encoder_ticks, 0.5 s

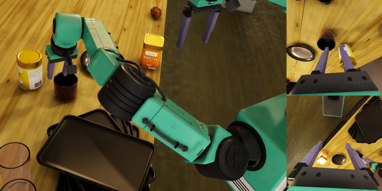R joints 145 -1 -100 66 145 -104 69, 388 59 1242, 0 0 -100, 0 100 0, 80. L joints -48 136 38 75 118 -61 16, 602 369 1040, 33 0 -94, 0 100 0, 36. Torso joints 757. Camera -160 645 1729, 57 -47 -68, -51 -85 16
3701,2041,915,2798,3694,865,2829,80,1497,3591,2478,2905,3386,1354,2235,36,757

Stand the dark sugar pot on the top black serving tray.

3701,2041,915,2797,3694,864,2829,80,1490,3591,2474,2909,3380,1372,2240,36,757
